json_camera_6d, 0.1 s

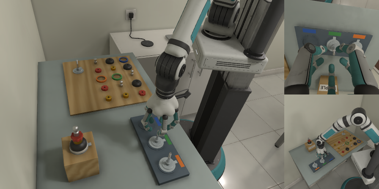R 59 111 750, -9 77 64, -46 54 -71, 49, tips 0 -32 147, 30 -10 147, 19 26 147, -19 27 146, -30 -10 147. Base. Camera 668, 8 -77 -64
{"arm": {"position": [0.059, 0.111, 0.750], "rotation": [0.885, 0.352, -0.304, -0.457, 0.536, -0.710], "gripper": 0.049, "thumb": [0.000, -0.032, 0.147], "index": [0.030, -0.010, 0.147], "middle": [0.019, 0.026, 0.147], "ring": [-0.019, 0.027, 0.146], "little": [-0.030, -0.010, 0.147]}, "base": [0.000, 0.000, 0.000]}

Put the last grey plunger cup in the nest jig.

{"arm": {"position": [0.036, 0.083, 0.762], "rotation": [0.915, 0.313, -0.254, -0.394, 0.560, -0.729], "gripper": 0.049, "thumb": [0.000, -0.033, 0.147], "index": [0.031, -0.010, 0.147], "middle": [0.019, 0.027, 0.147], "ring": [-0.019, 0.026, 0.146], "little": [-0.031, -0.010, 0.147]}, "base": [0.000, 0.000, 0.000]}
